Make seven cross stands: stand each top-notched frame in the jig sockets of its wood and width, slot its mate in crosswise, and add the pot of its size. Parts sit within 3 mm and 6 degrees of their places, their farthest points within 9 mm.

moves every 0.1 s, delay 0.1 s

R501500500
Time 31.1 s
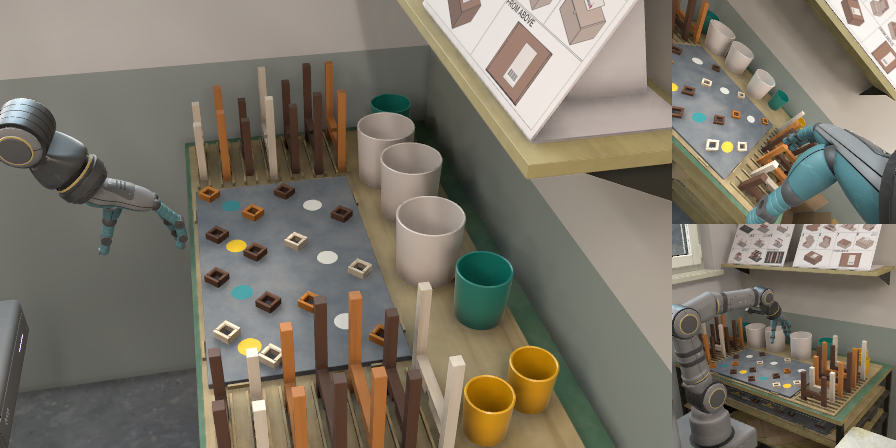C537 R431659445500600500598500520080t513490603i520589604m505590605e328615432

hold
Ri501500500
Rm501500500
Ri502500500m502500500
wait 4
R501500500i500499500
R501502506t500506501i500491501m500494500
R501504515t500511501i500486501m500488500
R500509532500500499500t500512501i500486501m500488500
R499513546t500512500i500488500m500488500
R497517558501500498500t500511500i500489500m500488500
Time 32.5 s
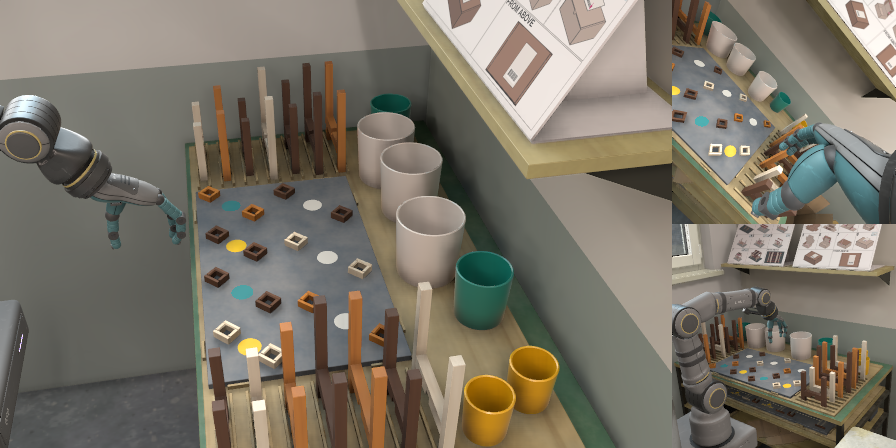C537 R431660452501600500598499520063t513501605i520574606m505578605e328615433

R496519563t500512500i500490500m500488500
R493519565501500498500t500512500i500488500m500488500
R491520565501500498500t500511500i500494500m500489500
R488519564501500498500t500508500i500495500m500495500
R486520563501501498500t500503500m500496500
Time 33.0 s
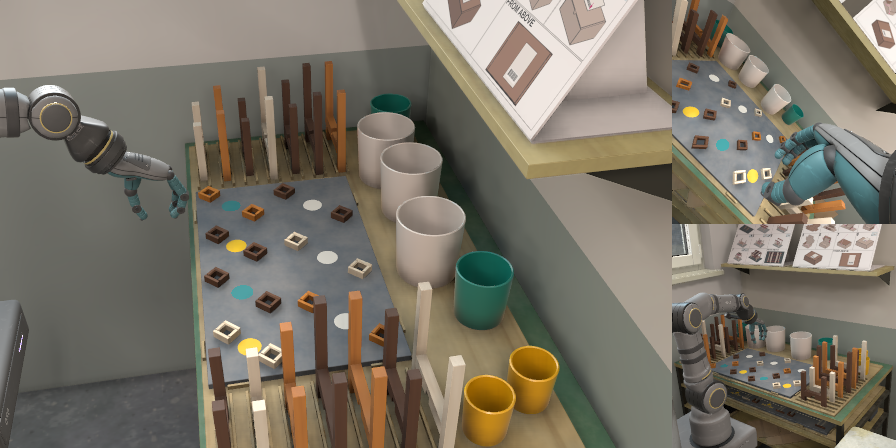C537 R428669480504600500598497520030t513517605i520560606m505561605e332615436

R483519563501501498500t500499500m500499500
R481520562501500498500t500505499i500496499m500495499
R478519561501500498500t500502500i500499500m500499500
R475519560502500498500
R473519559502501498500
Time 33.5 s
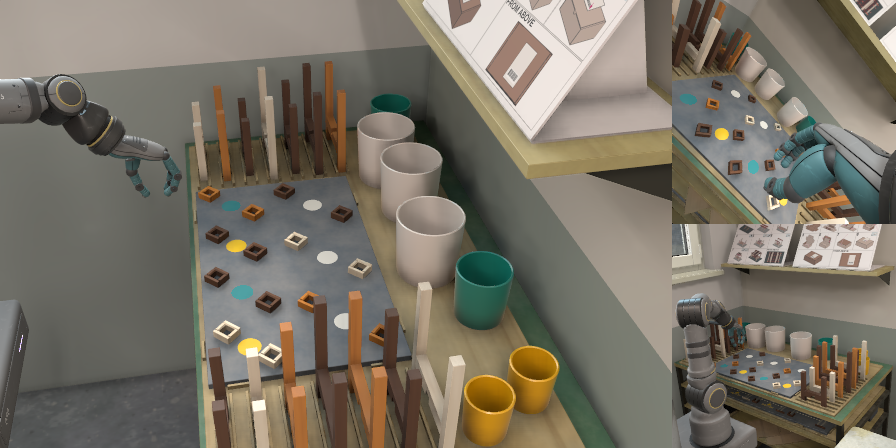C537 R420678508506600500598494519022t513521604i520556605m505557605e342614441

R472519557502500498500i500501500
R473517550501500498500
R476514541
R482510529
R488507518
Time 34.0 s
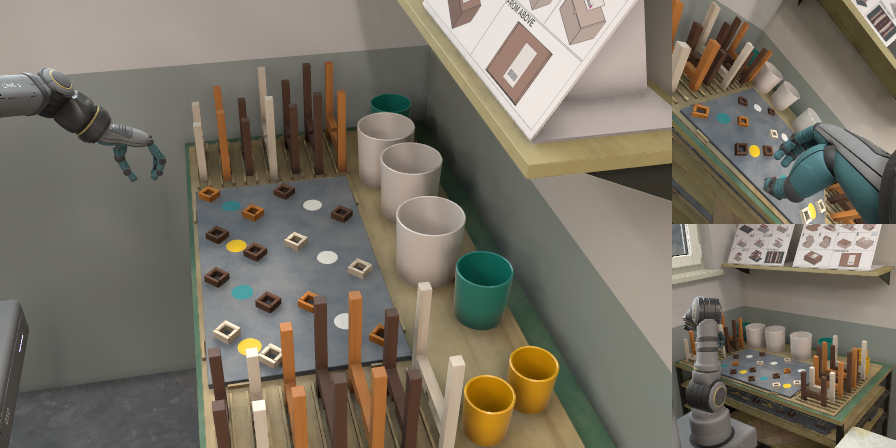C537 R409686531509600501598491519024t513521605i520558606m505558605e358618449

R494503509
hold
hold
hold
R501499498500501499500
hold
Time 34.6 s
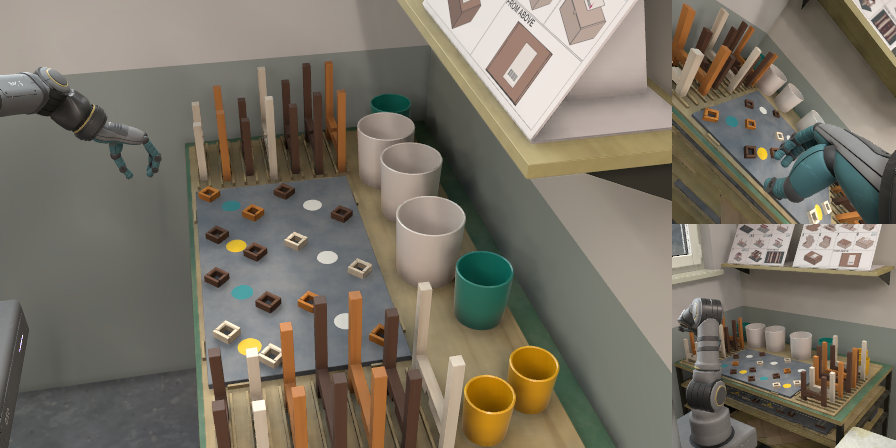C537 R406687535509600502598491519024t513521605i520558606m505558605e361620453

B501502500
R501500499 B503509500
B507520500
B511532500
B514542500
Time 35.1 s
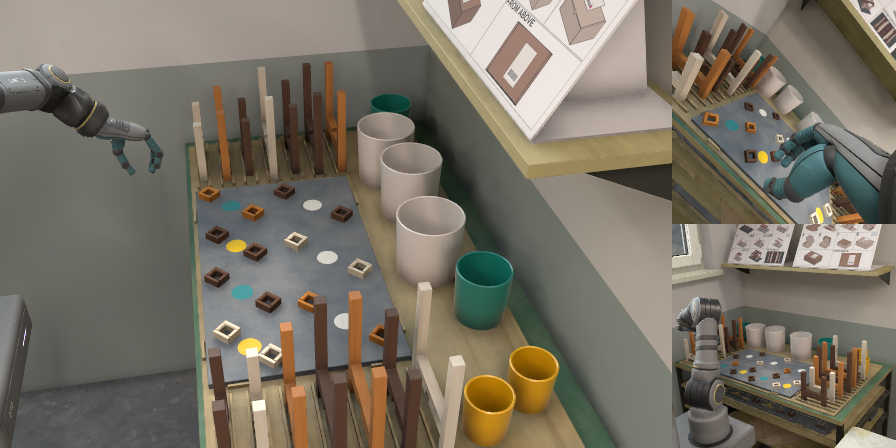C537 R407687540510599502598490518024t513521605i520558606m505558605e361620457

B517550500
B519557500
B522563500
B523566500
B523567500
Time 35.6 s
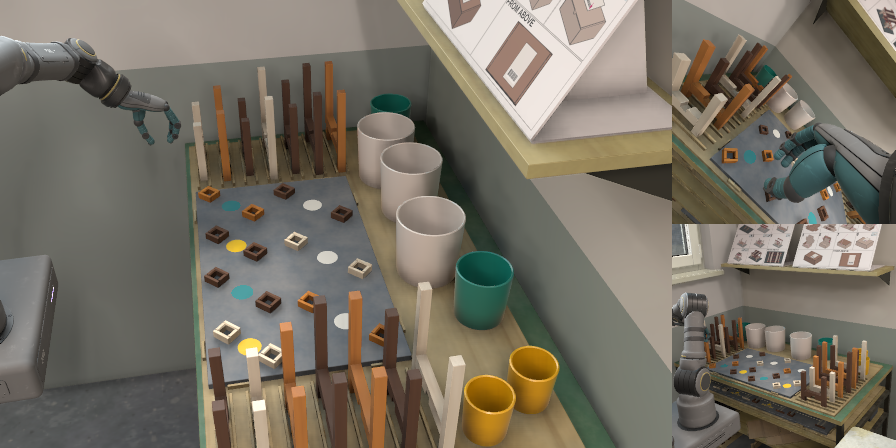C537 R411687569510599502598490518024t513521605i520558606m505558605e365620484

B523567499
B522565499
B521560500
B518554500
B516546500
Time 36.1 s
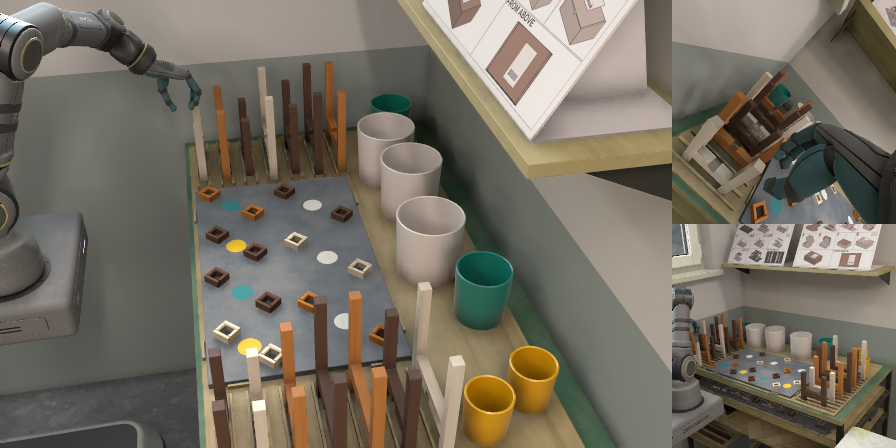C537 R415687604510599501598490518024t513521605i520558606m505558605e370620518

B512537500
B509527500
B505516500
hold
hold
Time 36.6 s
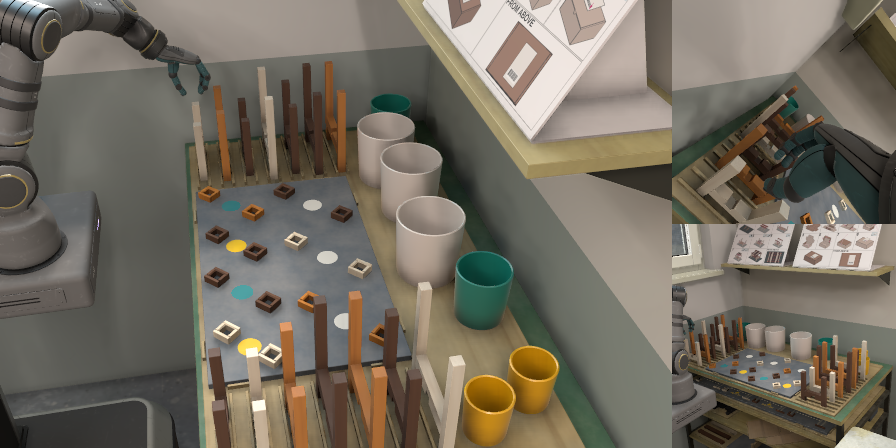C537 R417687619510599501598490518024t513521605i520558606m505558605e372620537

hold
hold
hold
hold
hold
R501505499
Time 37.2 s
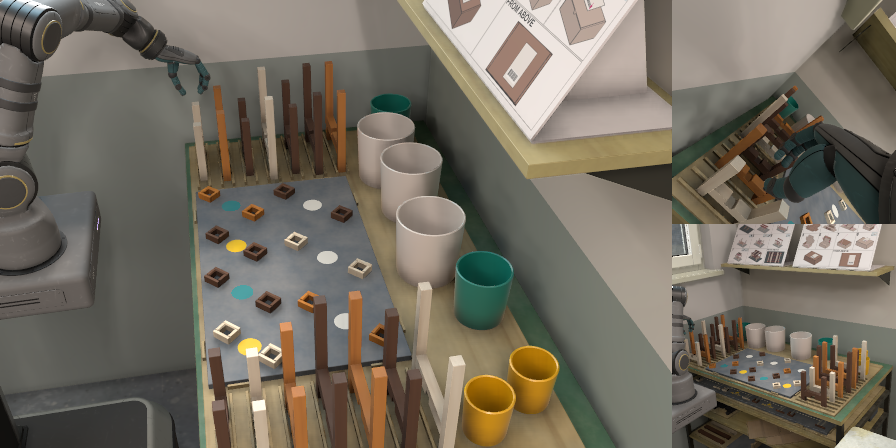C537 R417687619510599502598490518024t513521605i520558606m505558605e372620537

R501513498
R502527497
R503539496
R503550496
R502556497
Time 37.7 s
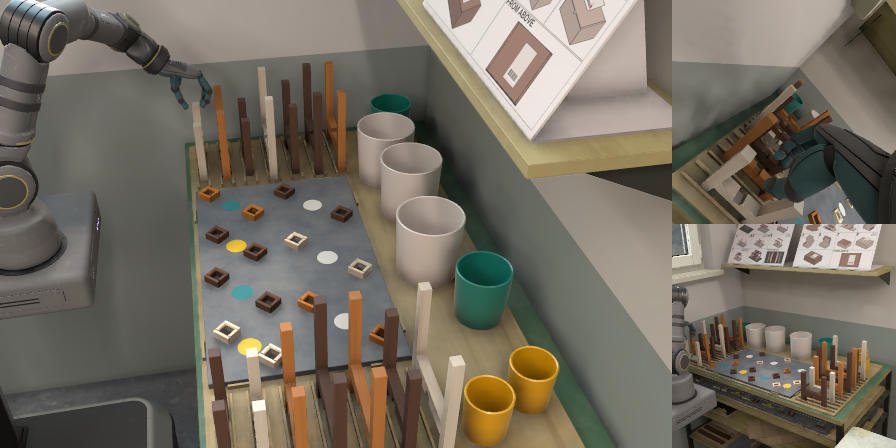C537 R418697618510599501598490518024t513521605i520558606m505558605e374621538

R502555497
R501550498
R501540498
R500530499
R501521499
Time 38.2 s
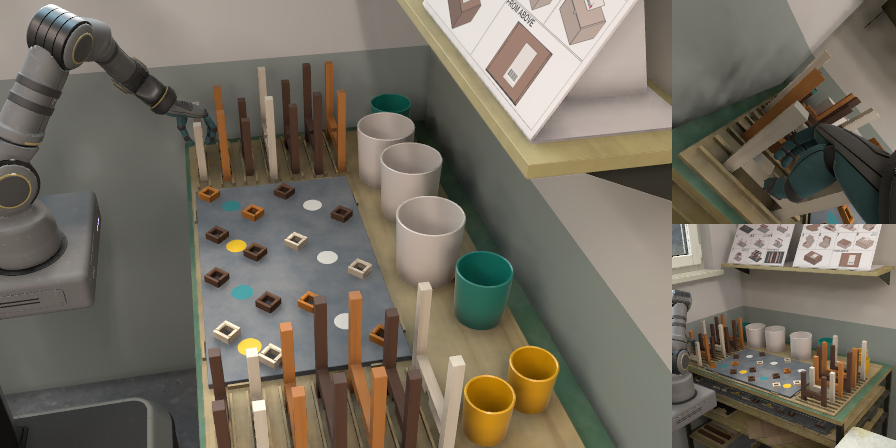C537 R418719617510599501598490518024t513521605i520558606m505558605e381627546

R500514499
R501508499
R501503499
hold
Rt500504500i500496500m500497500
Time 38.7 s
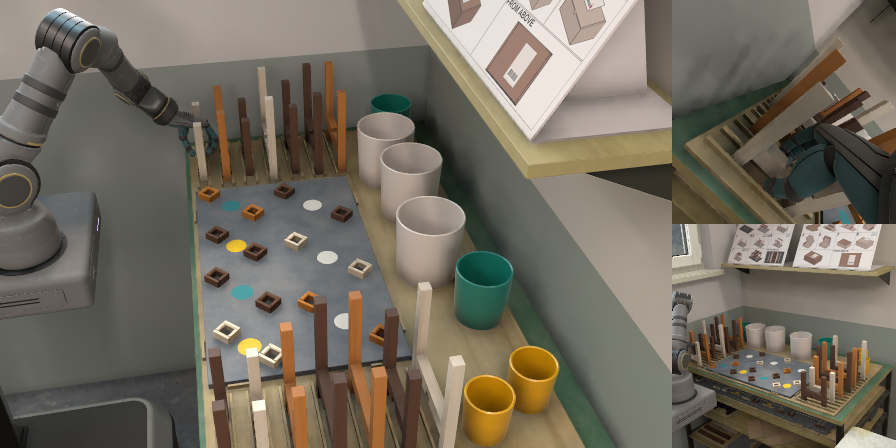C537 R418725617510599502598490518024t513521605i520558606m505558605e383630549

Rt500506500i500494500m500495500
Ri500494500m500495500
Rt500505500i500494500m500495500
Rt500501500i500499500m500495500
Rt500502499i500498499m500499499
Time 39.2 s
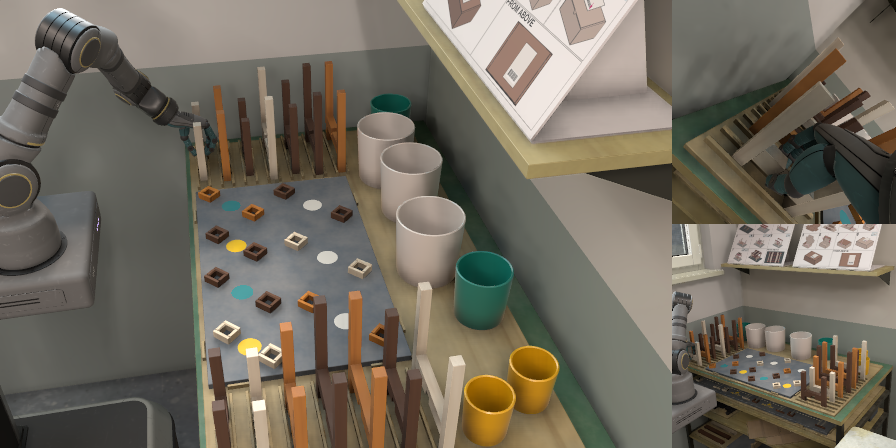C537 R418725617510599502598490518014t513525605i520552606m505552606e383630549

Rt501510497i499495498m500497498
Rt502517494i499492497m500494497
Rt502521492i498490496m500492496
Rt502519493i498490497
Rm499491496
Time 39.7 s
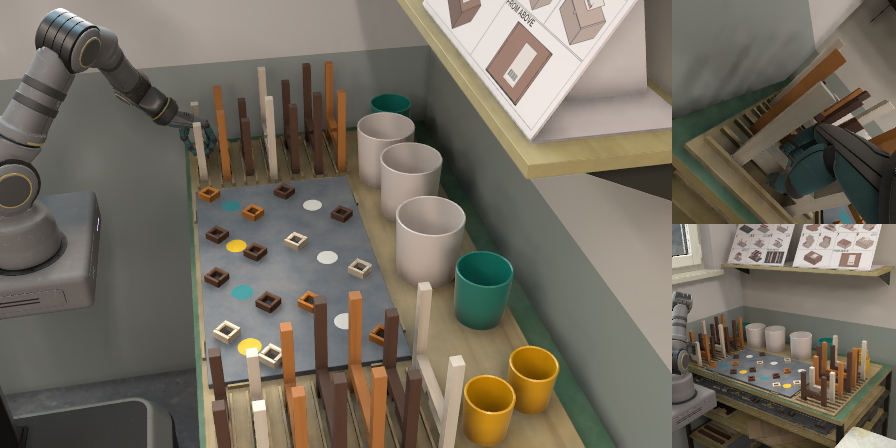C537 R418725617510599502598490518011t513527604i520551605m506552605e383630549

hold
hold
hold
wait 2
R501498498
hold
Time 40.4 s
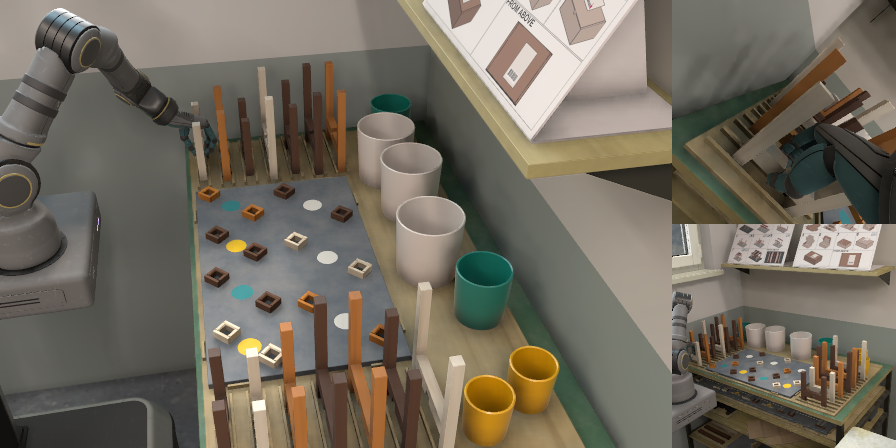C537 R418725617510599502598490518011t513527604i520551606m505551605e383630549

hold
hold
R500494499
R499487499
R497477499
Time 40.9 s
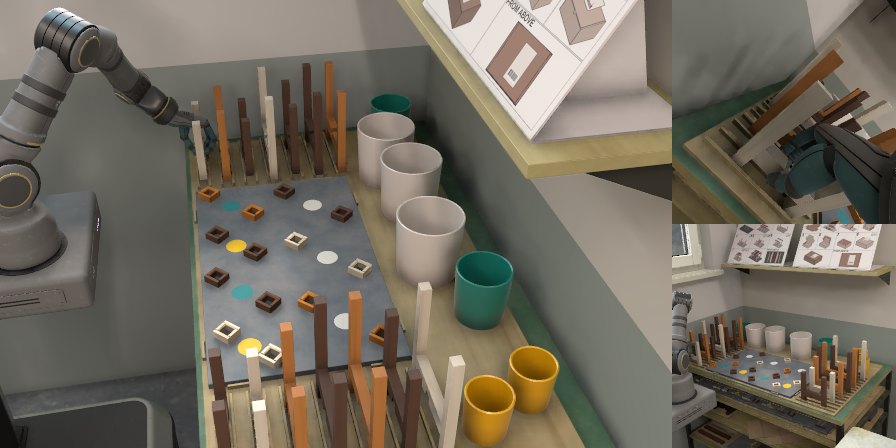C537 R418723617510599502598490518011t513527604i520551606m505551605e382629548

R495468498e491487485
R496456497500499500500
R500445495
R506438491500498501500
R510436486500498501500
